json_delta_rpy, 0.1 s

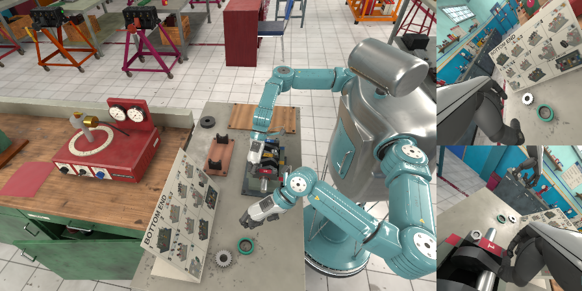R 504 105 130, 0 0 -100, 39 92 0, 7, tips 17 30 106, 18 60 108, 6 43 74. L 508 385 202, 0 0 -100, -95 -31 0, 31, tips 16 -15 108, 16 -79 109, 6 -44 74. Base. Camera 561 781 938, 9 -71 -70, -100 -6 -7

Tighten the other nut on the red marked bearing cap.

{"right": {"position": {"x": -0.3, "y": -0.8, "z": 0.1}, "rotation": {"roll": 0.0, "pitch": 0.0, "yaw": -6.2}, "grip": 0.00, "thumb": {"thumb_x": -0.1, "thumb_y": 3.9, "thumb_z": -2.1}, "index": {"index_x": 0.9, "index_y": -3.2, "index_z": -2.3}}, "left": {"grip": 0.32}}
